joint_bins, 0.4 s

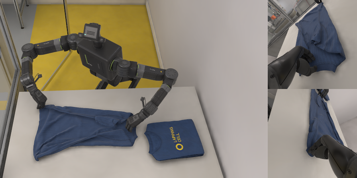R joints 88 45 -76 95 101 -68 -52, 524 -139 816, 15 -6 -99, -8 99 -7, 0, tips 13 51 123, 21 47 125, 2 47 125, -13 47 122, -28 48 109. L joints 106 120 -99 118 112 -61 -47, 292 467 815, 0 0 -100, -78 62 0, 20, tips 15 -29 124, 21 -64 125, 4 -64 125, -12 -65 122, -28 -67 109. Torso joints 171. Base. Camera 1249 968 2465, -57 -31 -76, -55 83 8

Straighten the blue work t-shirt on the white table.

128 128 128 128 128 128 128 1 128 128 128 128 128 128 128 128 128 128 128 128 128 128 128 128 132 128 126 129 128 124 57 128 128 128 128 128 128 128 128 128 128 128 128 128 128 128 128 128 128 128
